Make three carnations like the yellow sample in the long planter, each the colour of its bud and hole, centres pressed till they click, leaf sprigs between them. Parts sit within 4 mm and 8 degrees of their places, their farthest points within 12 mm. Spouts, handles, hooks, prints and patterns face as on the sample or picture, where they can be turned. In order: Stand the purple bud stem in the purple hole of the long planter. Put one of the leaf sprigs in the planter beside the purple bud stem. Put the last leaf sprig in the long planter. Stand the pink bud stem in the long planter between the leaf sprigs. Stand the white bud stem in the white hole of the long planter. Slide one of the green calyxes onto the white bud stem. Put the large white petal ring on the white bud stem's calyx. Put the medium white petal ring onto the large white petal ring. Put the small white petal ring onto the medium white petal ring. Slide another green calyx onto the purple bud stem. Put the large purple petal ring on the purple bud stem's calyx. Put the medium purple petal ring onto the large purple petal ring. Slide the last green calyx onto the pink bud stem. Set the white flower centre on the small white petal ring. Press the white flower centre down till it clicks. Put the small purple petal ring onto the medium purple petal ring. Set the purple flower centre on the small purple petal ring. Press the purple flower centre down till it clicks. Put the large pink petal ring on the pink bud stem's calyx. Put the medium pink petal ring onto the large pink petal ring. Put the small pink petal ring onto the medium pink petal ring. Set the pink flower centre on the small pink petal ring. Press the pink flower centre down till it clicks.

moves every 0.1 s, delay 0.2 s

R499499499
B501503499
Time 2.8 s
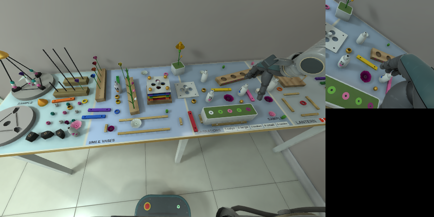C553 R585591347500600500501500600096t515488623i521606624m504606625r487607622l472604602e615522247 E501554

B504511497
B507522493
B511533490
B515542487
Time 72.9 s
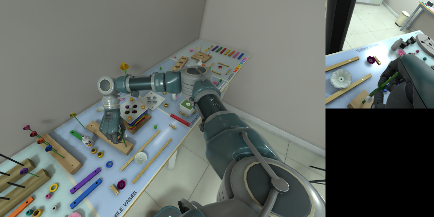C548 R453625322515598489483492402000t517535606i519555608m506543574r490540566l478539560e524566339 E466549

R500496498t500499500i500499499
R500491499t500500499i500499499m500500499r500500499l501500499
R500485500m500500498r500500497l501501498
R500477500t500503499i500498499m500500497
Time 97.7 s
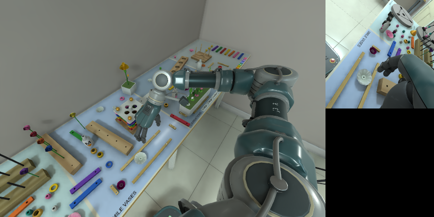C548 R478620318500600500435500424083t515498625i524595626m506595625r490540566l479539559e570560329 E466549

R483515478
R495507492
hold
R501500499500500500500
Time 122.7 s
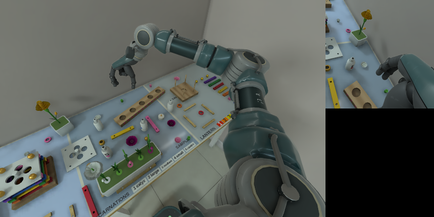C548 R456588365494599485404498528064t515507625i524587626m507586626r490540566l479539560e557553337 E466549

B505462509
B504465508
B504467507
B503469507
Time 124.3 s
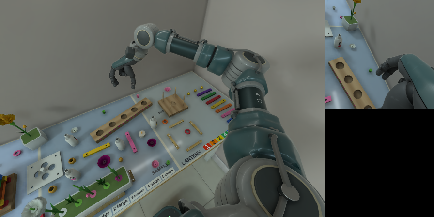C548 R456588365494599485404498528064t515507625i524587626m507586626r490540566l479539560e556553335 E466549

hold
E502503
E513518
E528538
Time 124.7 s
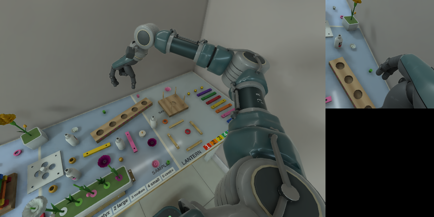C548 R456588365494599485404498528064t515507625i524587626m507586626r490540566l479539560e556553335 E466549

E536549
E530540
hold
hold
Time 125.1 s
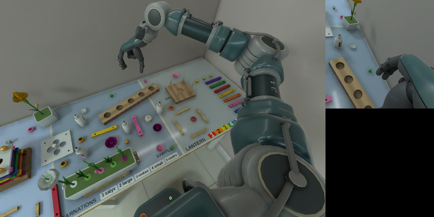C558 R473585372492599486408498539064t515507625i524587626m507586626r490540566l479539560e568550330 E473558

hold
hold
hold
hold
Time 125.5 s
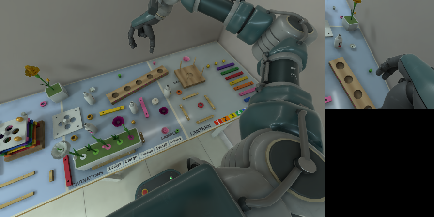C559 R476584373492599486409498542064t515507625i524587626m507586626r490540566l479539560e571550329 E474560

R478503497
R456507495
R446513494
R449517495
R453520494501501500500e464506510
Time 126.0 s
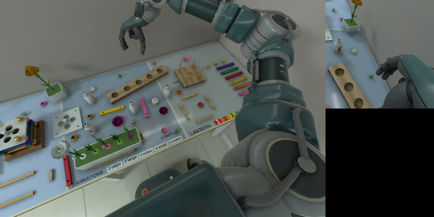C559 R461588372492599486409499542064t515507625i524587626m507586626r490540566l479539560e560551334 E474560

R454522494e464504508
R454524494503503499500e460505507
R453525495504505498500
R453525494504506498500
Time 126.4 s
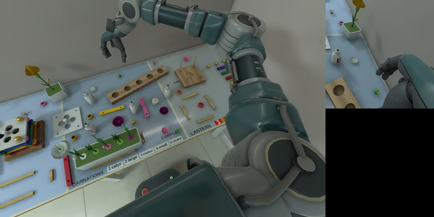C559 R441598371493599487410499544064t515507625i524587626m507586626r490540566l479539560e543553338 E474560

R454525494504506498500
R454525494504506498500
R453523495504506498500
R452522495504506498500e449506489
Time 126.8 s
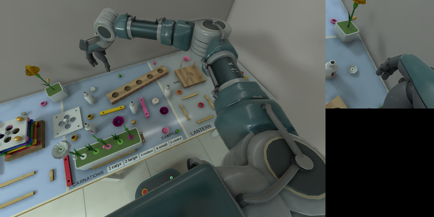C559 R421609370495600492414500551064t515507625i524587626m507586626r490540566l479539560e524557338 E474560

R453521494504506498500e447507485
R456525495505506498500e447510481
R463528495504505498500e452513478
R478519497503503499500e470510484
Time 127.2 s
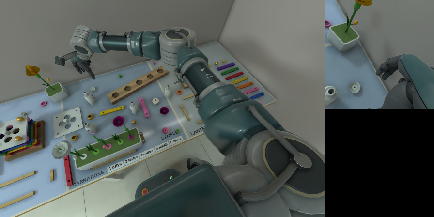C559 R401620368499600498419500558064t515507625i524587626m507586626r490540566l479539560e501560332 E474560

R494509499
hold
hold
R500499498
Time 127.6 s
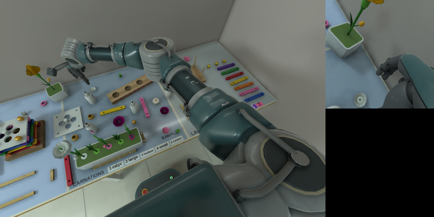C559 R396626368500600500420500561064t515507625i524587626m507586626r490540566l479539560e494563328 E474560

hold
hold
hold
R501499498
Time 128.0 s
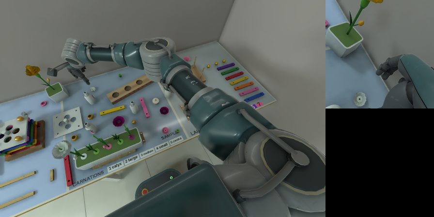C559 R396626368500600500420500560064t515507625i524587626m507586626r490540566l479539560e494563328 E474560

hold
R501499499
R501499499
hold
hold
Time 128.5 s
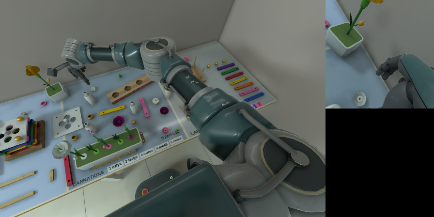C559 R396625368500600500420500560064t515507625i524587626m507586626r490540566l479539560e494563329 E474560

R500514502t500504500i500497500m500495500
R501528505
R500536502t500504500i500497500m500495500
R500535500t500504500i500496500m500494500
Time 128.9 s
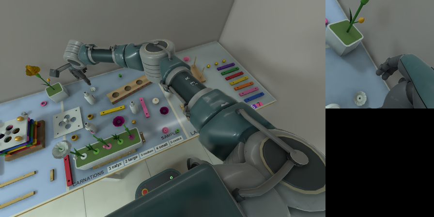C559 R396631369500600500420500560059t515510625i524585626m506583626r490540566l479539560e493566327 E474560

R500531498500500500500t500504500m500494500
R501523499t500504500i500496500m500494500
R500514498t500504500i500495500m500494500
R500507498t500504500i500495500m500494500
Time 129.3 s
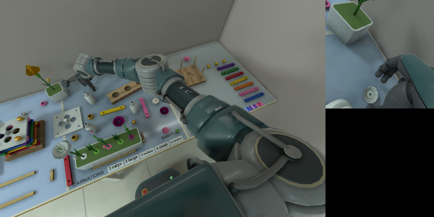C559 R397645370500600500420500560049t515514625i524581626m506576626r490540566l479539560e489574323 E474560

R500502498t500504500i500494500m500494500
Rt500504500i500493500m500494500
Rt500504500i500493500m500494500
Rt500505500i500493500m500494500
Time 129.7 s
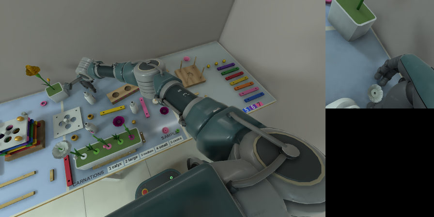C559 R396647370500600500420500561038t515518625i524574626m506569626r490540566l479539560e488575322 E474560

Rt499505500i500493500m500494500
Rt499500499i500493499m500499499
Ri500493500
Ri500493500
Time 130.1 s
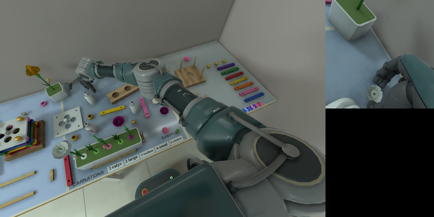C559 R396647370500600500420500561030t515520625i524565626m507565627r490540566l479539560e488575322 E474560

R501498499t500506499i499499499m500496499
R501489498t501510499i499499499m500495499r500500497l500501498
R501477498500499500500t501508500i499502499m500496499l500500497e505486509
R501465497500492500500t501506500r500500497
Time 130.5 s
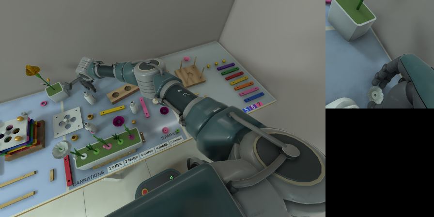C559 R397645369500600500420500561028t515520624i524562625m507565626r490540566l479539559e489574323 E474560

R502457494500485500500i500499500r500500497l500500498
R503455489500482500500l500501498
R503456484500481499500t499505499r500501498
R504459478500481499500t499506499i500498499
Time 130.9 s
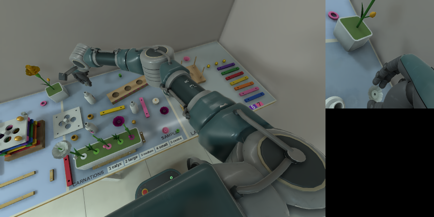C559 R397628367500600500411500545028t516521625i524563626m507565626r490540562l479539556e495566329 E474560

R505463472500481500500m499495498r500501498l500501499e516485509
R507469466500482500500e516488508
R507473463500482500500l500500499e514491506
R507476460500481500500e512492505
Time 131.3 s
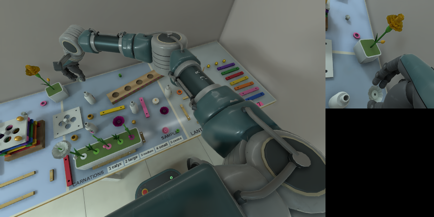C559 R399611354499600501401499515027t515521625i524562625m506565625r490541560l478541554e503560333 E474560

R507478458500481499500
R508481457500482499500
R508482457499482500500
R508482457499481500500
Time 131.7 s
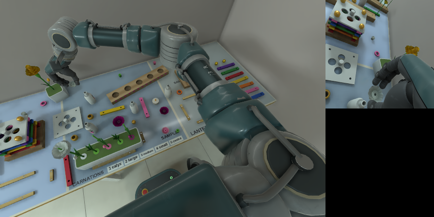C559 R402602339499600502401499490027t515521625i524562625m506565625r490541559l478540554e507556335 E474560

R508483456500481499500
R508484456500481500500e497494500
R508485455500481500500
R508487455500482500500
